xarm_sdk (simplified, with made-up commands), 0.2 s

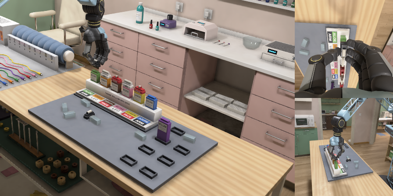R 730 483 1045, 6 2 -100, 92 38 6, 14, tips 0 -20 176, 30 16 177, 0 18 178, -30 16 178. Camera 172 -1129 1692, 43 79 -44, 89 -44 8
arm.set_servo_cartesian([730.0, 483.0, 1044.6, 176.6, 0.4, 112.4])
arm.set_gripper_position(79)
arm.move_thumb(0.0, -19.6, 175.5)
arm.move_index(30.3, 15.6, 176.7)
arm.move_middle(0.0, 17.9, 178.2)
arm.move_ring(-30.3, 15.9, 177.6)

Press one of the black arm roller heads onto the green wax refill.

arm.set_servo_cartesian([730.2, 483.2, 1033.3, 176.5, 1.1, 112.9])
arm.set_gripper_position(0)
arm.move_thumb(0.0, -16.1, 174.4)
arm.move_index(30.3, 15.1, 176.5)
arm.move_middle(0.0, 13.3, 176.6)
arm.move_ring(-30.3, 15.2, 177.1)
